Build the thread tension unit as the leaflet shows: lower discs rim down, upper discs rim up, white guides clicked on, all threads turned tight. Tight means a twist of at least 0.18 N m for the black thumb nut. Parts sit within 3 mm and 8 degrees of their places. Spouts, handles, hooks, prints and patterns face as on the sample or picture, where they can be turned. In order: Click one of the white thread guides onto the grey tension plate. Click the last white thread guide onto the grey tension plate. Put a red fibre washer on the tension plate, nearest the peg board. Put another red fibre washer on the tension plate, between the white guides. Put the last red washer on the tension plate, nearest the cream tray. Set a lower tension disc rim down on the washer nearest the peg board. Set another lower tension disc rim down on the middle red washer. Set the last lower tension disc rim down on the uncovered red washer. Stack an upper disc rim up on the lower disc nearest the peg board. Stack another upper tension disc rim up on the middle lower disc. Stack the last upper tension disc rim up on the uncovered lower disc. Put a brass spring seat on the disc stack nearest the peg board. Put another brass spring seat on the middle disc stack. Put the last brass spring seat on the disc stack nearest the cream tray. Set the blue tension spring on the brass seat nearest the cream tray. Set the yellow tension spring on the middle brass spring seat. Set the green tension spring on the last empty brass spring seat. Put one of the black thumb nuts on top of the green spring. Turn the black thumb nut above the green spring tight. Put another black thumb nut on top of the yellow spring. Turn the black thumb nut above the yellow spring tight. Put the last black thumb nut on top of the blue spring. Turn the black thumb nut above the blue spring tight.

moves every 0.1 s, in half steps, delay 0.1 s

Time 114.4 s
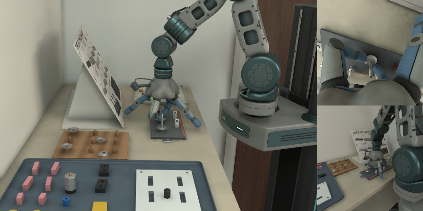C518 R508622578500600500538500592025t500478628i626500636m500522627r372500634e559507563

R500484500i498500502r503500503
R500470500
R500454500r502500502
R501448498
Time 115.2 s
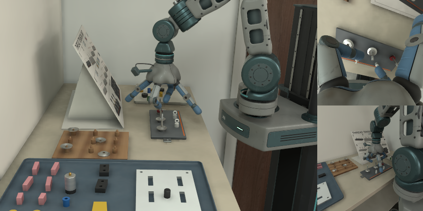C518 R509609575500600500538500592042t500469628i624500638m500531627r376500638e568505561

R510494425500482500500
R507498420500468500500
R500498423500462500500
R486498431499460502500
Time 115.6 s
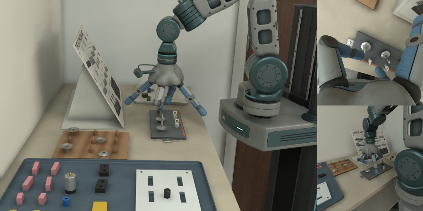C518 R511607560499600501526499597042t500469628i624500638m500531627r376500638e573504557

R470500436499456502500
R455500435499452502500
R440500430499446502500
R431498425499440504500
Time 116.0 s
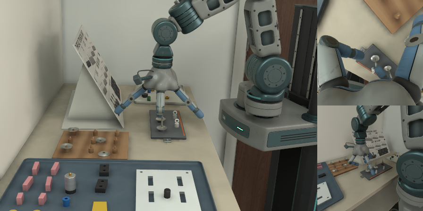C518 R506606548498600501498499600042t500469628i624500638m500531627r376500638e568506554

R426498423497436503500
R426500423497436503500
R425500424497438503500e434534470
R427500425497442503500
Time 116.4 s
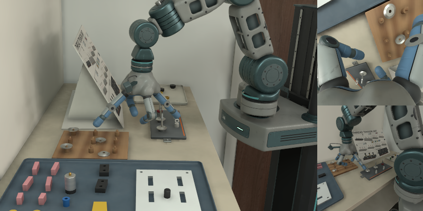C518 R490606529497600499450499586042t500469628i624500638m500531627r376500638e554510549

R435504432497458501500
R442508443499476502500
R453512453
R464516464497498501500
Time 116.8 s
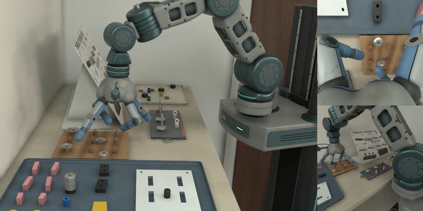C518 R475607515497600497425500566042t500469628i624500638m500531627r376500638e540518542

R476520479497500501500
R486522491
R496512494
hold
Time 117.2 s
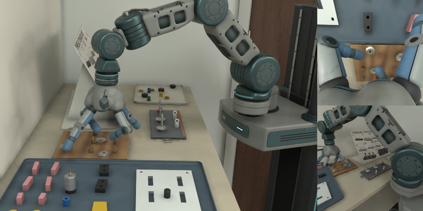C518 R470611509497600497424500565042t500469628i624500638m500531627r376500638e534523539

R499500502
hold
hold
hold
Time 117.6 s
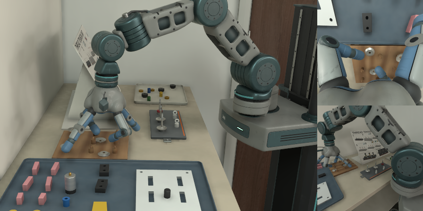C518 R470612509497600496424500565042t500469628i624500638m500531627r376500638e534523539

R502512501
R501528503
R499542502
R499548502
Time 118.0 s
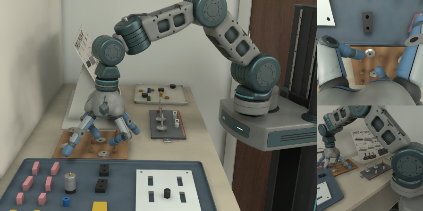C518 R470616509497600496424500565042t500469628i624500638m500531627r376500638e533523539

R500538500
R502526501
R502516501
R500512500
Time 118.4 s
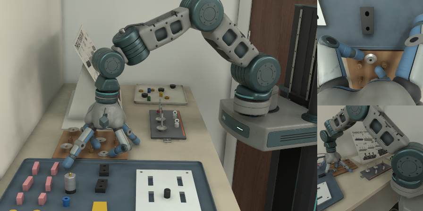C518 R470623509497600497424500565042t500469628i624500638m500531627r376500638e531526538

hold
hold
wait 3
Rt500505500m500495500
hold
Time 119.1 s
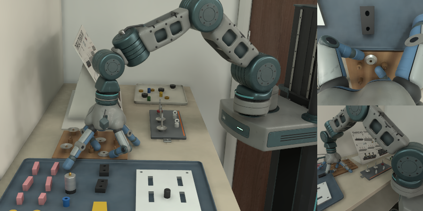C518 R470624509497600496424500565042t500469628i624500638m500530627r375500638e531526538

Rt500505500
Rt500505500m500495500
Rt500505500m500495500
Rt500505500m500495500
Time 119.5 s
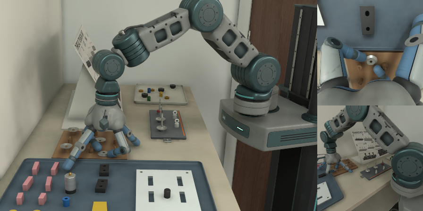C518 R470624509497600497424500565029t500476627i624500638m500525627r375500637e531527538

Rt500505500m500495500
Rt500505500m500495500
Rt500499500m500499500
Rt500501498i498500502m500497497r502500502
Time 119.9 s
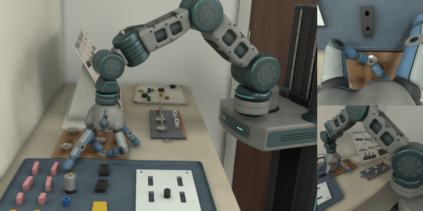C518 R470624509497600497424500565022t500480628i624500638m500521628r375500637e531527538

Rt500503496i495500505m500494494r506500505
Ri493500506m500494495r506500506
Rt500504497i493500506
Ri493500505r507500506
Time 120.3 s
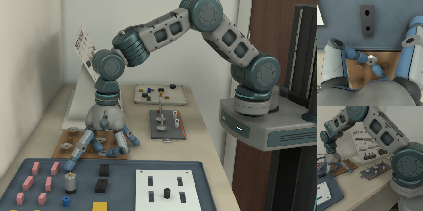C518 R470624509497600497424500565022t500480627i620500641m500521627r376500638e531527538

Ri493500505
Ri493500505r507500506
Ri493500505
Ri506500495r497500498
Ri506500495r497500497
Rr496500496
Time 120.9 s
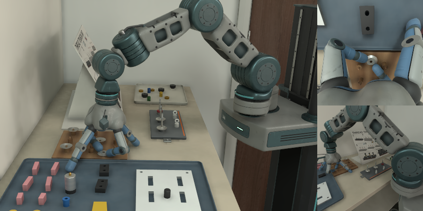C518 R470624509497600497424500565022t500480627i617500644m500521627r376500639e531527538

Ri506500495
R500502500
Ri504500496r500500501
Ri502500498
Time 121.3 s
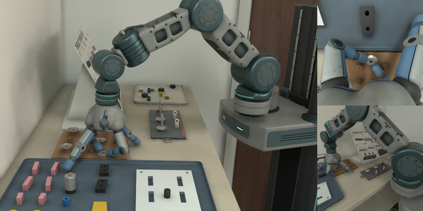C518 R470624509497600497424500565022t500480627i624500638m500521627r373500636e531527538

hold
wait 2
R500494500
R500486500
R501474503
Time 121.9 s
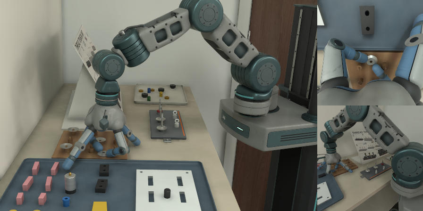C518 R470624509497600497424500565022t500480627i625500637m500521627r374500636e531526538

R504464506
R512460513
R519462519
R527468526
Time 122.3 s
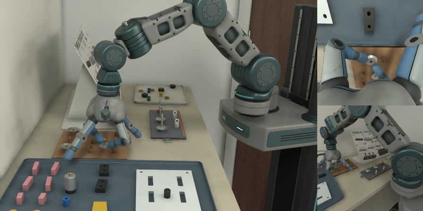C518 R471617510496600496424500565022t500480627i625500637m500521627r374500636e534523540

R531474532
R539480539500504500500
R545486548500508500500
R554490557501522498500
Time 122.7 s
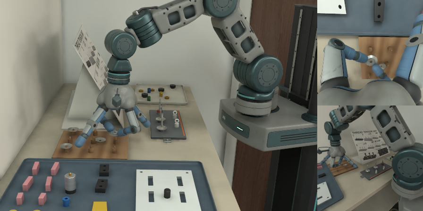C518 R478611517496600496425500566022t500480627i625500637m500521627r374500636e542516544

R563494567501536496500
R569494574503546497500
R572494577503552499500
R572492577501556496500
